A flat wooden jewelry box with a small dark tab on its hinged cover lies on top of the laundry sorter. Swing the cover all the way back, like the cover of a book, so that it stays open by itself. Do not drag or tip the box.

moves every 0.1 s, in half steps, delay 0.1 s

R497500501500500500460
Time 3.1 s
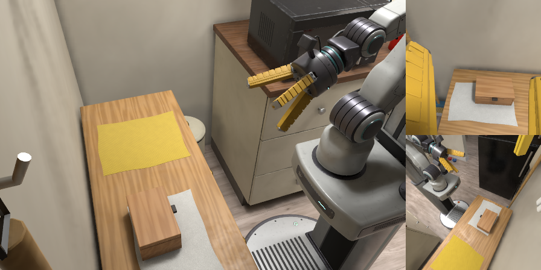C543 R533607387420546461447477582101e639566440

R490506497
R479512494501500498500
R459526489504500497500
R436542484506502496500
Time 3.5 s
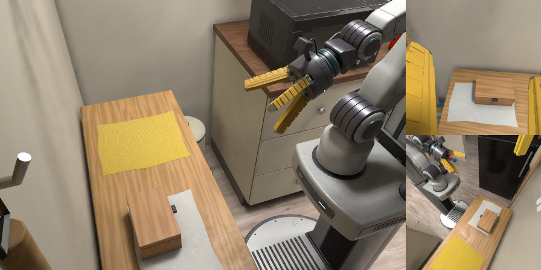C543 R530609386420547461447477582097e637565438

R421558483508502497500
R416564485510502498500
R419568491508504497500
R424572496508504497500
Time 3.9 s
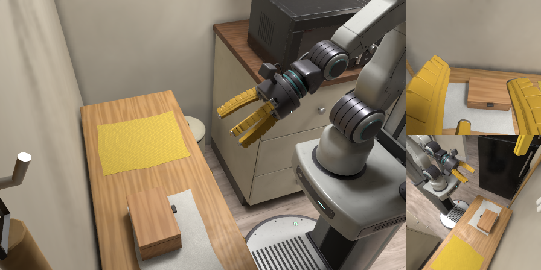C543 R514621383421551466448473581065e616556428

R426578501507504499500
R430582506509504500500
R437586509510502498500
R443588512508502497500
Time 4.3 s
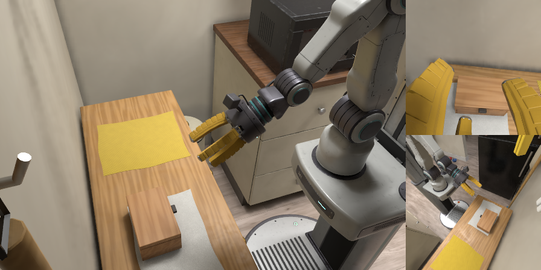C543 R499638383422555471449469580062e590555417

R450592515507504499500
R456594516507502499500
R464596518507502499500
R471600519507502499500
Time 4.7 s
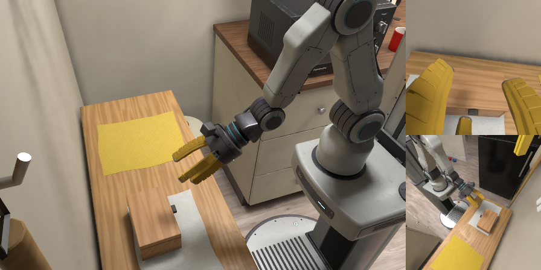C543 R489659385422557475450466579062e566562409

R480602519507500499500
R487602518506500501500
R493592514506500501500
R496578512504498500500
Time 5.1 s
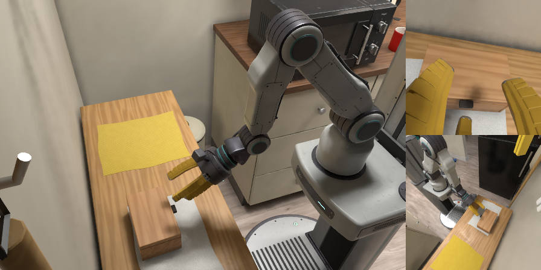C543 R485683389422559479450461577061e540581404

R500556509
R502534505503500499500
R501516503
R501506503
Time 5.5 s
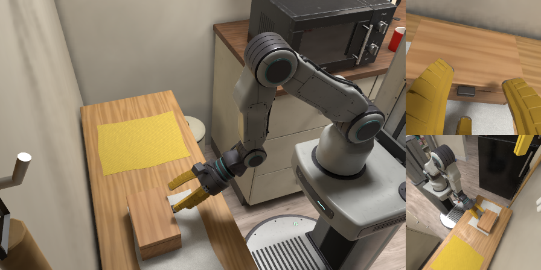C543 R485691390422560479449460576062e534588403

R501502503500500500500
hold
R500500500
R496504498
R490510493499498502500
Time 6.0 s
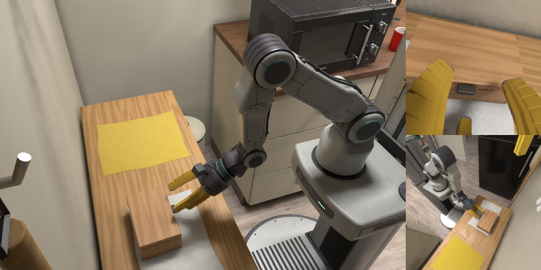C543 R485692390422560479449460576062e534589403

R483514489
R478516487
R475512488
R478506491499498502500
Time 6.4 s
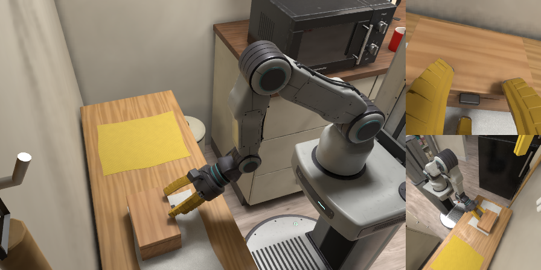C543 R481695387422559478449460576062e532592402

R483502494
R487498496
R490490497
R496482500
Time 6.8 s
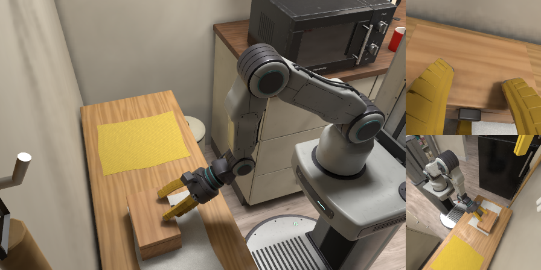C543 R477695386422558478449459576062e531594401

R500476500
R500470500
R496460500
R490452497
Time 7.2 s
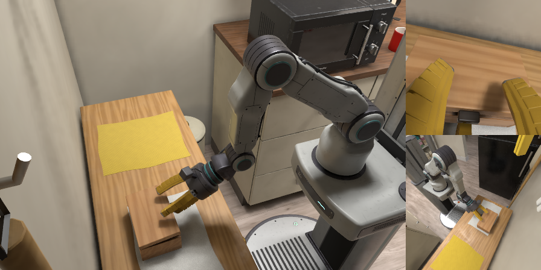C543 R477689385422558478448459575062e534589402

R485446495
R479442492
R471442490499500502500
R464442487
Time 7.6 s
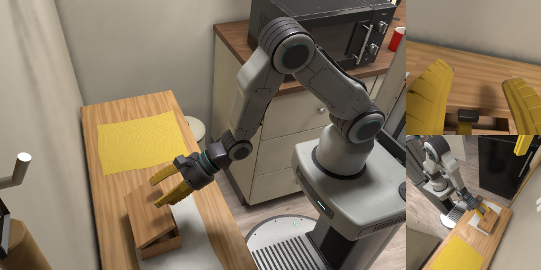C543 R473678384422558478448459575062e541580404

R455446482499498502500
R450452480501498503500
R446462478499498502500
R444468477498498504500
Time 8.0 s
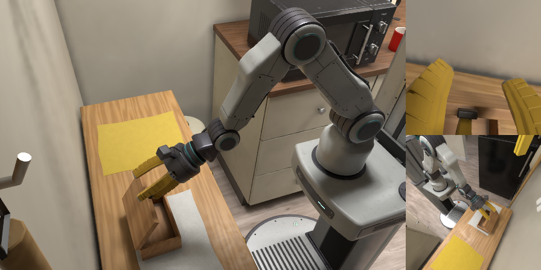C543 R463667380421557477448459575062e545576404

R446478478
R449488481
R457494483499500502500
R464498487498500504500
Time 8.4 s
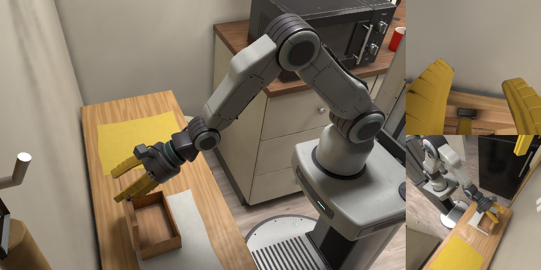C543 R452663375420556476448458575062e543579403

R472500488
R481500493
R488500496
hold
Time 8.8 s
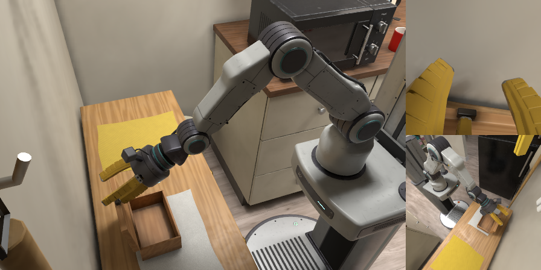C543 R446663373420555475449458575062e540582402

hold
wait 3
R498500504
hold
hold
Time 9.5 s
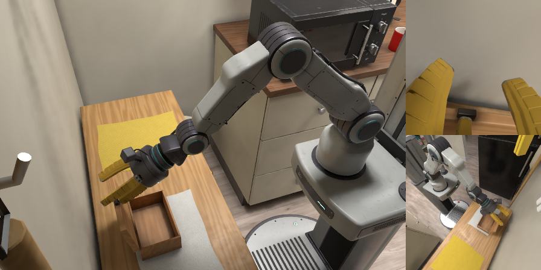C543 R446663373420554476449458575062e540582402

R502498501
R509492504
R521486508502500501539
R541474516503500499500
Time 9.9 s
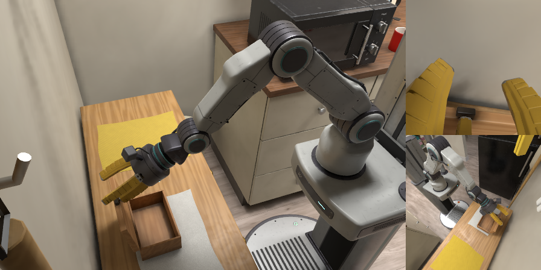C543 R447662374420554476449458575062e540582402

R558460522501500498500
R567452527501500498500
R570454526502500496500
R560462523
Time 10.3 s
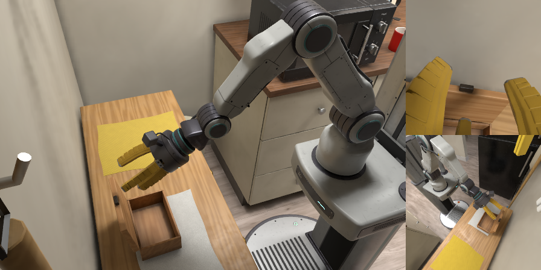C543 R460653378420555476448458574070e550572405

R547470519500500496500
R531480513
R519488507
R507494504500500500500
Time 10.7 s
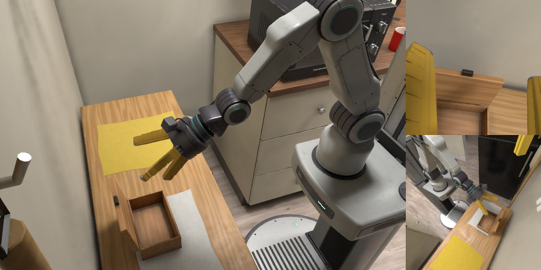C543 R469647381421557477448459575101e560565409

hold
R499500502
hold
hold
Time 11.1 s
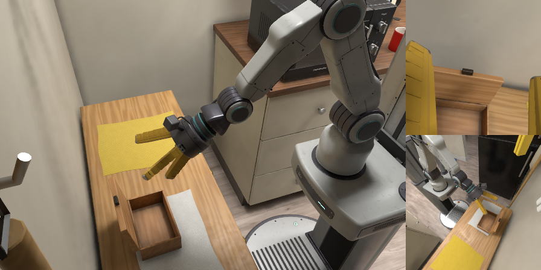C543 R470647382421557477448458575101e562564409

hold
hold
hold
hold
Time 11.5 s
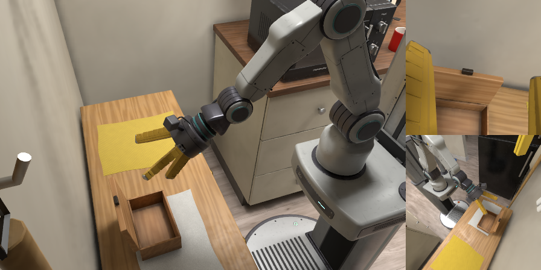C543 R470647382421557477448458575101e562564409

done
